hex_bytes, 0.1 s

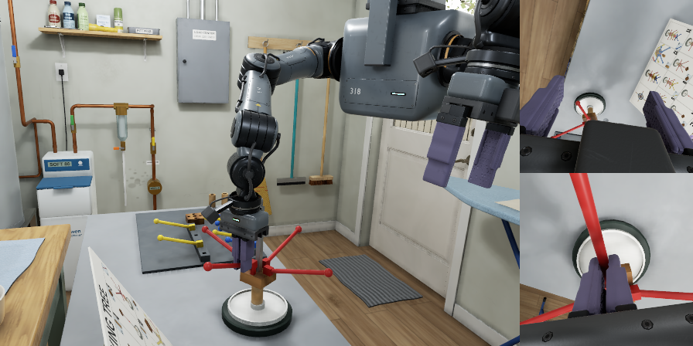R -23 394 764, 0 100 0, -81 0 59, 8. L 262 116 486, -16 99 -1, -84 -14 -53, 94. Base. Camera 550, 1 24 97, 100 -4 0

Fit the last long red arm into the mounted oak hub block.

800800800800800800FEF800800800800800800000800800800
